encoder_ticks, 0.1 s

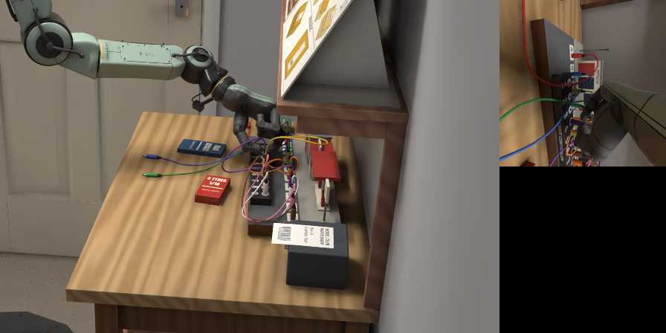R joints -13 10 72 -56 -49 10, 668 -32 74, 16 -75 -64, 98 20 2, 1, tips 21 40 129, 25 66 132, 8 54 76, -14 52 68. Torso joints 794. Camera 402 -1720 866, 12 89 -44, 99 -11 5
1896,2166,2871,1411,1486,2158,1,21,40,129,25,66,132,8,54,76,-14,52,68,794

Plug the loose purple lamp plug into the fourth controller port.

1883,2163,2897,1422,1462,2143,8,22,34,129,24,74,132,8,53,80,-14,50,71,794
